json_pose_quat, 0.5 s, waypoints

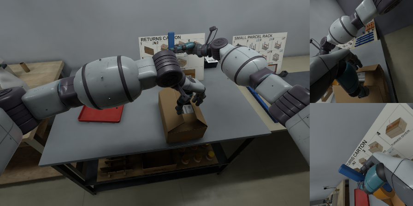R 956 -211 308, 2 100 -5, 87 -5 -49, 16, tips 21 39 152, 31 75 154, 7 77 155. L 569 -205 264, 1 0 -100, -43 90 0, 75, tips 22 -10 153, 30 -105 154, 6 -106 154. Base. Head -8 49. Camera 174 -10 756, 66 -9 -75, -13 -99 0
{"right": {"position": [0.956, -0.211, 0.308], "rotation": [0.589, -0.630, -0.361, -0.355], "gripper": 0.016, "thumb": [0.021, 0.039, 0.152], "index": [0.031, 0.075, 0.154], "middle": [0.007, 0.077, 0.155]}, "left": {"position": [0.569, -0.205, 0.264], "rotation": [0.003, -0.219, 0.976, 0.000], "gripper": 0.075, "thumb": [0.022, -0.010, 0.153], "index": [0.030, -0.105, 0.154], "middle": [0.006, -0.106, 0.154]}, "base": [0.000, 0.000, 0.000], "head": [-0.131, 0.847]}

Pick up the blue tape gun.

{"right": {"position": [0.955, -0.211, 0.306], "rotation": [0.589, -0.631, -0.361, -0.353], "gripper": 0.001, "thumb": [0.026, 0.066, 0.142], "index": [0.029, 0.057, 0.147], "middle": [0.006, 0.065, 0.150]}, "left": {"position": [0.569, -0.204, 0.263]}}
